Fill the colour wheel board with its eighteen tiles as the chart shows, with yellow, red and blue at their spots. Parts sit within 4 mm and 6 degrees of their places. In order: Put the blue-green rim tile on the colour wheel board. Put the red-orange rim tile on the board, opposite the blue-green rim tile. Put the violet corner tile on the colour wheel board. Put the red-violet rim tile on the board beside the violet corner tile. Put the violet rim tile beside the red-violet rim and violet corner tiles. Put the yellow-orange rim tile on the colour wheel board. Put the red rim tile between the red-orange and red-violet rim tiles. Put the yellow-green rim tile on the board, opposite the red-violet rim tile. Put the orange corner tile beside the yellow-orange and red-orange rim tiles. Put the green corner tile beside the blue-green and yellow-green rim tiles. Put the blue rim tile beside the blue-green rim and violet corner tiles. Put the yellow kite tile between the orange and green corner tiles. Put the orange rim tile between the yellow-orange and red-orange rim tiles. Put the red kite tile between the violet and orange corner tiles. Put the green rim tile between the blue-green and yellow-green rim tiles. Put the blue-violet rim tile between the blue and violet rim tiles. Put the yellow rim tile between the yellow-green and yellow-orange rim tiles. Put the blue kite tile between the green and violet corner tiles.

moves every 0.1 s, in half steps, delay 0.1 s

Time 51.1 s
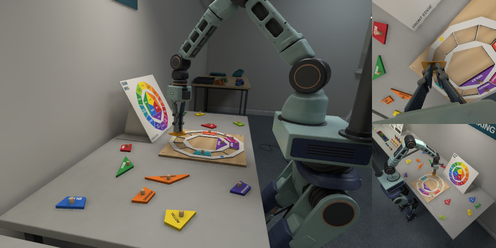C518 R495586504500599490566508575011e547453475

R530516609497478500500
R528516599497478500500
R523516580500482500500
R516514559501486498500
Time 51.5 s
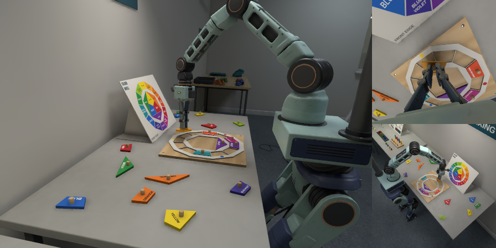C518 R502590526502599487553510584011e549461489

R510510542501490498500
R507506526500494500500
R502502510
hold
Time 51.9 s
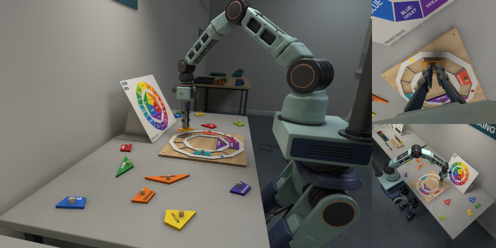C518 R504592534503599487547510587011e550467495

hold
hold
R497514497500498500500
R493528497
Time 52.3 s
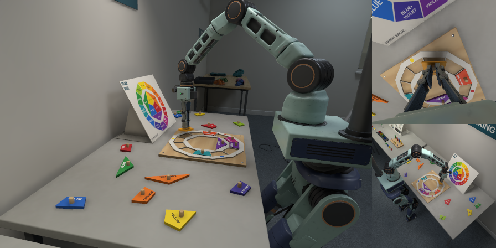C518 R504592534503599487547510588011e550467495

R493532497500498500500
R497524500
R500516500
R500510503
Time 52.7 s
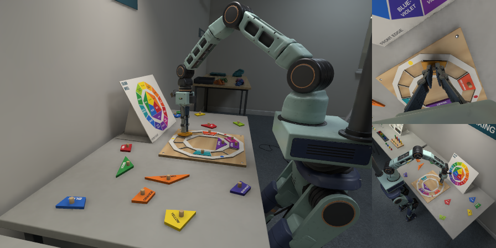C518 R503598534503599487546510588011e548470496

R501506506
R501504511502500501500
R502504507509500502500
R500506500517500504500
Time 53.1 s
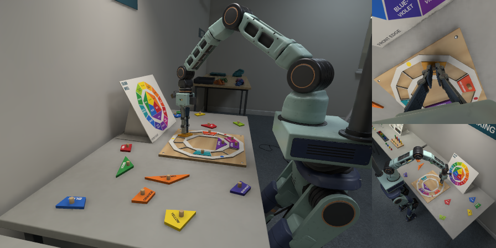C518 R503599535503599488546510588011e548471497

R500508497517500504500
R500506497513500503520
R498502499
R498498499
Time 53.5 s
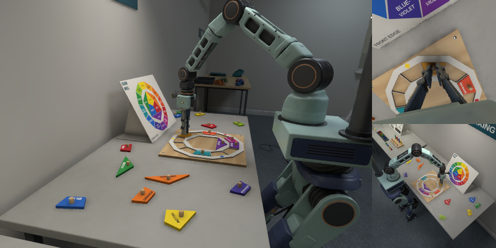C518 R503600534500600500546500589018e547467492

R501496498500500500500
R501498498
hold
hold
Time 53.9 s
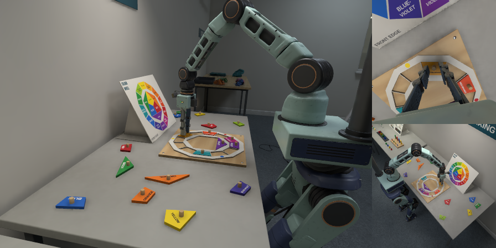C518 R503600534500600500546500589032e547466491

R498482499
R497464495500498500500
R488458480500492503500
R476466463502486504500
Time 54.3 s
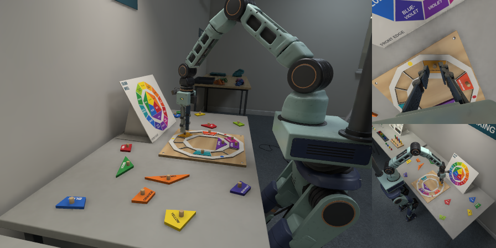C518 R502595533500600500545500589032e548464490

R456476444502482504500
R441486427502478504500
R423494417502476504500
R409498416502476507500
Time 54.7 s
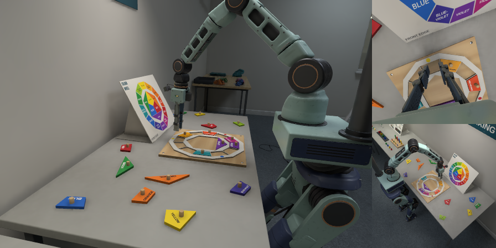C518 R494590522497600501534500594032e547459483

R402500424502476507500
R395502430501476506500
R387508439499476507500
R387512452501478508500
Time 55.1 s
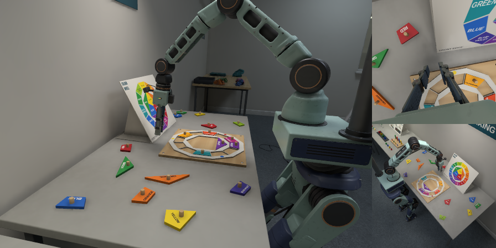C518 R470590503492600501514500599032e538462476

R392514464501478508500
R401514474499478507500
R417512485499480507500
R434510490499482507500
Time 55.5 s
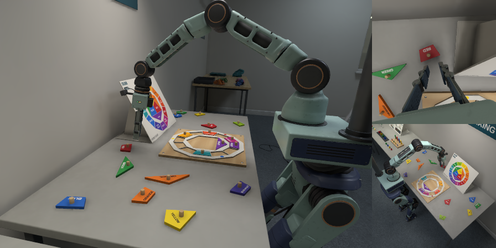C518 R449593497488599500499500600032e527474474

R455508495501488506500
R474506500
R490502500500498503500
R497500500
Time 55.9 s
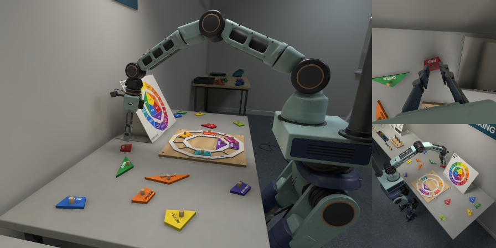C518 R439595495485599498489500599032e523482475

hold
hold
R503516497
R502530494500502500500
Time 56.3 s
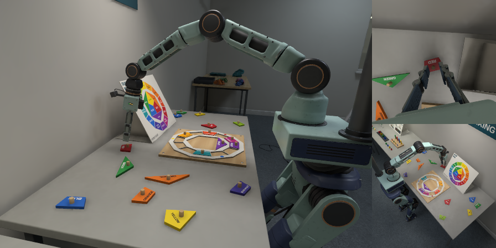C518 R438595495484599498489500599032e523482475

R502536494
R501530496500502500468
R501516498
hold
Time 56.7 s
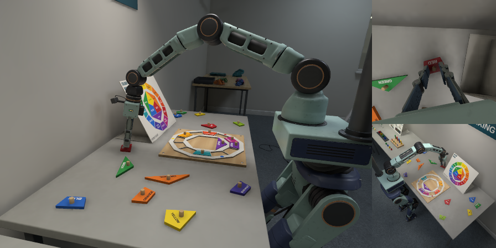C518 R439602494484599498490500600028e522485475

R500500500
hold
hold
R501496498
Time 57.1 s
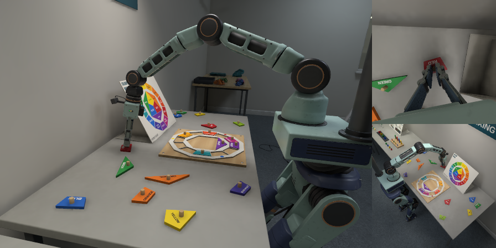C518 R439602494484599498491500600012e521486475

R501470498
R506442499500498500500
R523432503500494500500
R547442505498488499500
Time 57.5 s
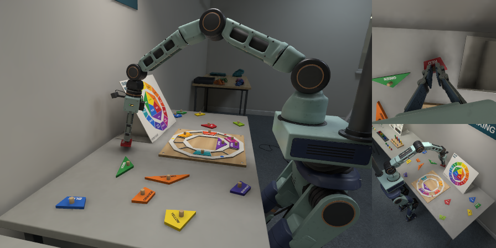C518 R440594494484599498489500599011e523481474

R572460509497484500500
R593476516496482502500
R612490524496480502500
R620498530497480500500
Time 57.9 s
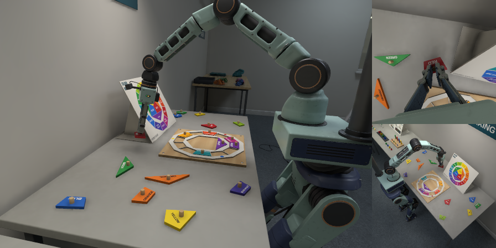C518 R454587496483598496479500598011e535467478

R620502536496480499500
R624502541496480499500
R620500546494480501500
R617500549496480502500
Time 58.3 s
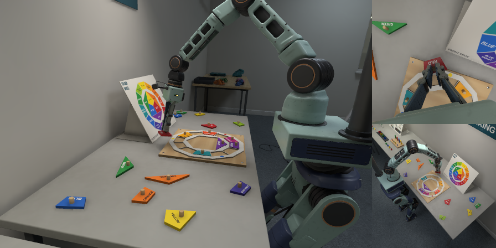C518 R480586503482598491465502594011e552457487

R617502553497480500500
R615502555496480499500
R614502556496480499500e587502539
R617502556496480499500
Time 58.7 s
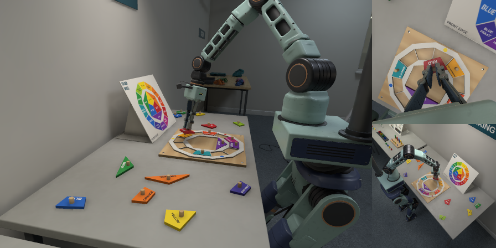C518 R509586516483597485449504586011e571454495

R617508556497480500500
R615514555497480500500
R609516550496480499500
R597514545496480499500
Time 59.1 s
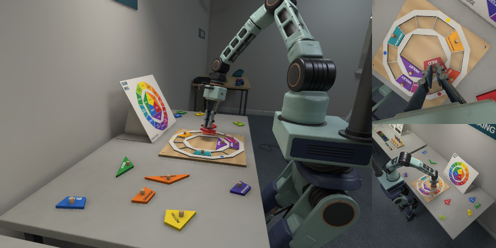C518 R534588528484597480437505577011e589456502

R581512537497482500500
R564512526498486499500
R541508516498492499500
R524506509498496499500
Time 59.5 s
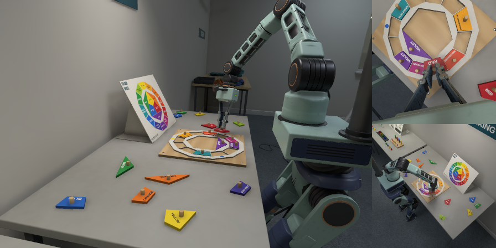C518 R550591535487596476428507569011e600460506

hold
hold
R500500500
hold
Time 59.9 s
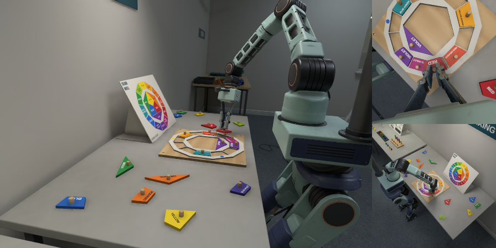C518 R552591535487596475427508568011e601460507

hold
hold
R496512502
R493522502
R493526502500502500500
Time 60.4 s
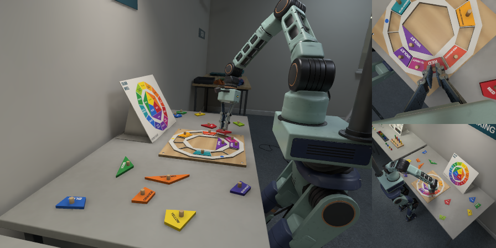C518 R552593535487596475427508568011e601461507

R499520502
R500516500
R499510502
R498506506
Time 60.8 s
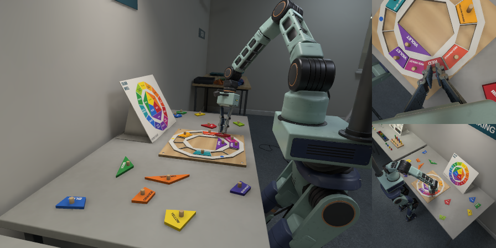C518 R551597536487596475428508569011e600464510

R498504512503500500500
R498506506508500499500
R498506499517500498500
R498508496518500497500
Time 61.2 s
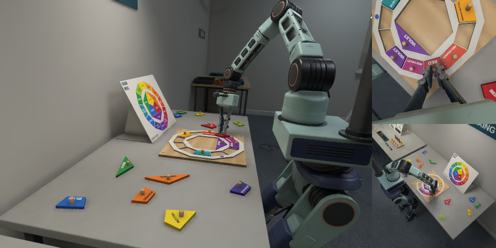C518 R551598537487597478428506569011e599464510

R498508496513500497521
R500504497506498499500
R498498499
R500496500500500500500
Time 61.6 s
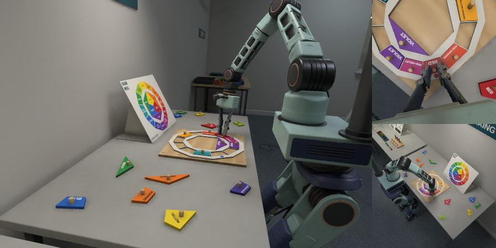C518 R551599536489599488428500569025e596460506

hold
hold
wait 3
R500484500
R502466504
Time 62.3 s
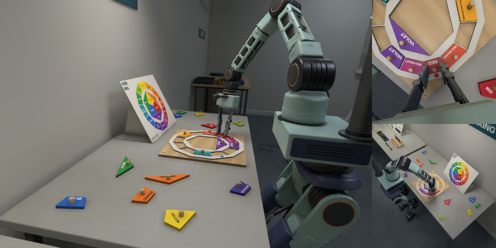C518 R551599536489599488428500569033e596460506

R511462519501506498500
R523470539503512497500
R535480562503516497500
R544488576504518495500
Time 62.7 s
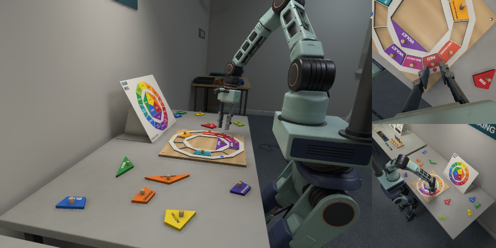C518 R553592540490599490431500572032e598456503

R551494593504518495500
R558498601505518494500
R559502605505520494500
R558502606505520494500
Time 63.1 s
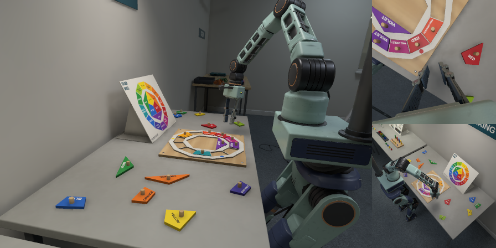C518 R562590556491599493440501580032e601461507

R558508606505518494500
R558514603505518494500
R553516597505520494500
R549514589505520494500
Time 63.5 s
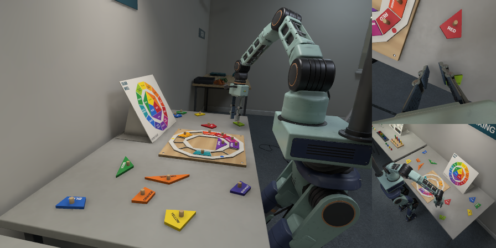C518 R577592582495600496453501589033e602472515

R537512571505516494500
R529512557505512494500
R521510538504508495500
R511506522503506500500
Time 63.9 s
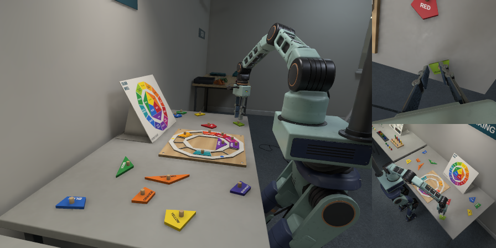C518 R585594597499600499464501593032e601486522

R504502511503502500500
hold
hold
hold
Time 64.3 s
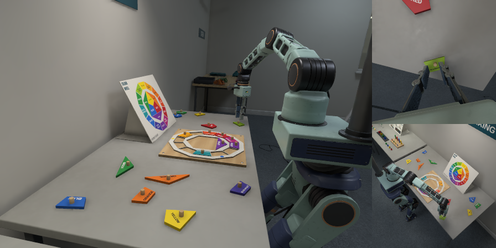C518 R587595601500600500467500594032e601488523

R500516503
R499530507
R499538504
R499530504500500500468
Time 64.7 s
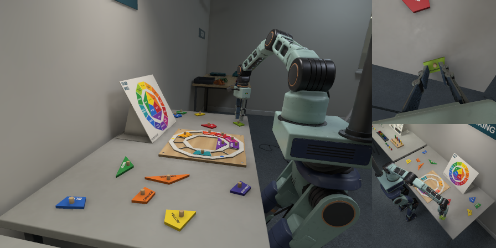C518 R587599602500600500467500594032e600491523

R500518500
hold
hold
hold
